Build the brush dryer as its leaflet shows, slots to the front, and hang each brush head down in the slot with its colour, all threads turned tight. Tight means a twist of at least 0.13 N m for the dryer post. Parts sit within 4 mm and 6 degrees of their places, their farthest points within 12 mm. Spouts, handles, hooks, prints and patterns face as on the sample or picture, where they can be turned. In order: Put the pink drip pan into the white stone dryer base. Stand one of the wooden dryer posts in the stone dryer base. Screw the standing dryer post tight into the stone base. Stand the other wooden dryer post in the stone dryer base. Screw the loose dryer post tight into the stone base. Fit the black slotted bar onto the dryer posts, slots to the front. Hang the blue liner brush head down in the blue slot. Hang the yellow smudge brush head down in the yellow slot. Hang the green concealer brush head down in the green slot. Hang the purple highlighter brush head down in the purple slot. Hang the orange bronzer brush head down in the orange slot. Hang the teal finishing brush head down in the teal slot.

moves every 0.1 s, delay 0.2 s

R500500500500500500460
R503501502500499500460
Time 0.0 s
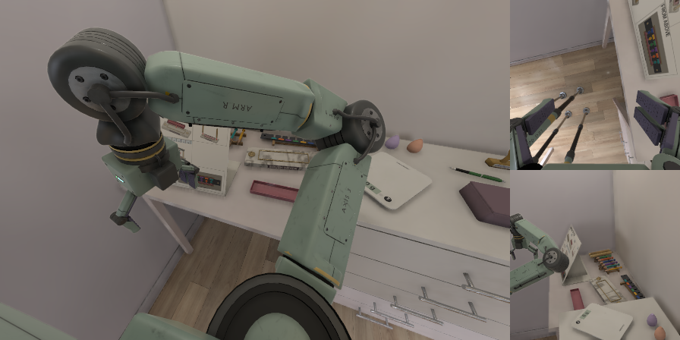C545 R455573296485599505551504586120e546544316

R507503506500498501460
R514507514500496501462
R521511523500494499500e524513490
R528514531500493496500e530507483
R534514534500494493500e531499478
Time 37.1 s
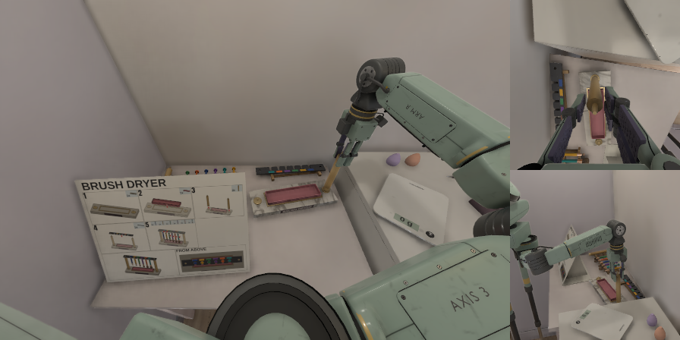C545 R572591353500600500525500403031e588549266

R500500500500440500500e499499501
R500500500500439500500
R500500500500438500500e500498500
R500500500500438500500
R500499500500439500500e501504500
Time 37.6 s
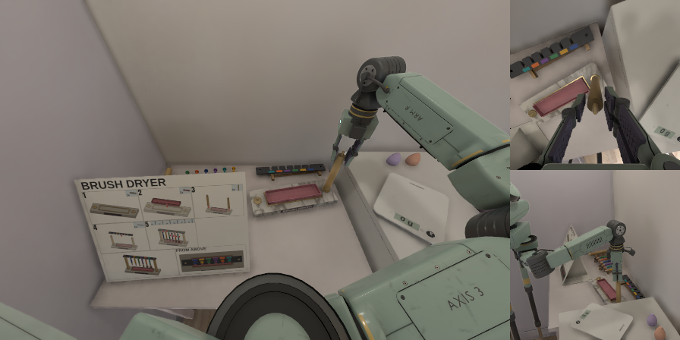C545 R572591353500600500598500480031e589552267

R500501500500440500500e499497500
R500501500500439500500
R500499500500438500500e500502501
R500500500500438500500e499498500
R500500500500438500500
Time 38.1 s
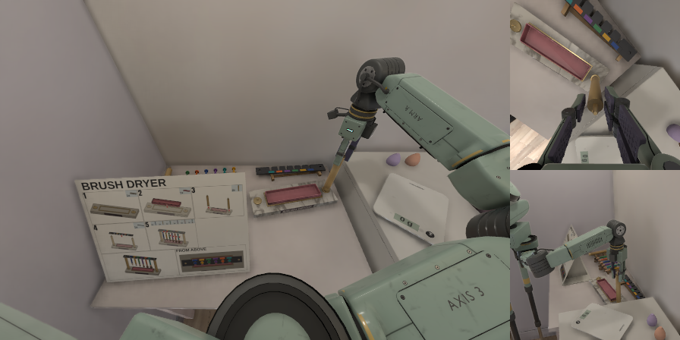C545 R572591353500600500562500578031e589551267

R500499500500439500500e501502499
R500500500500439500500e499496500
R500500500500439500500
R500500500500439500500e500501500
R500501500500441500500e499497500
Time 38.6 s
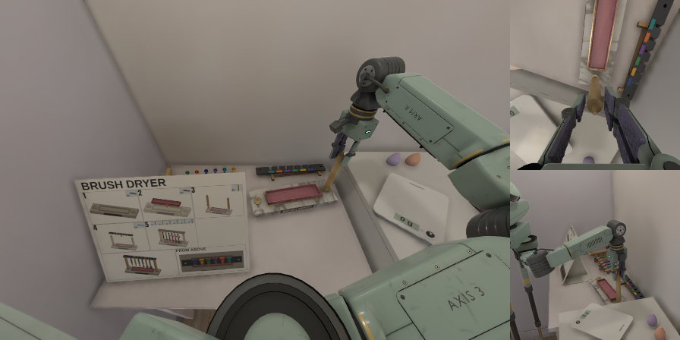C545 R572591353500600500456500590031e589551267

R500500500500448500500
R500500500500460500487
R500500500500477500500
R500500500500490500500
hold
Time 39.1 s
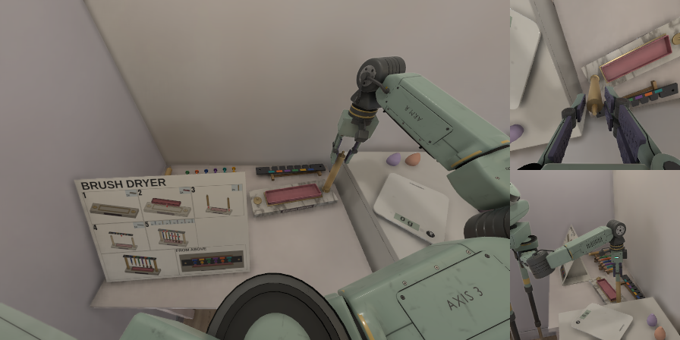C545 R572591353500600500403500522030e589552267

hold
hold
R500500500500500500495
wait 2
R500500500500515500500
R500500500500532500500
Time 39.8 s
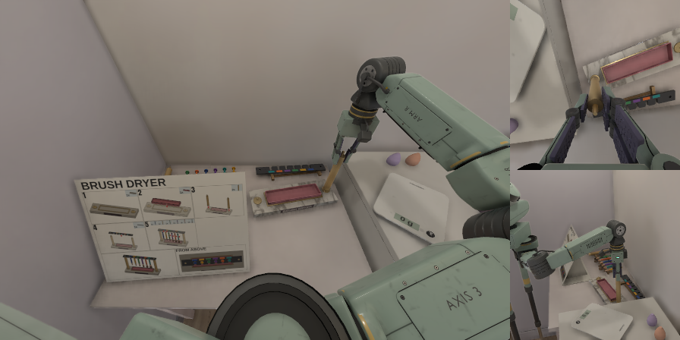C545 R572591353500600500402500518022e589552267

R500500500500547500500
R500500500500555500500
R500500500500560500500e495482496
R500500500500561500500
R500500500500561500500
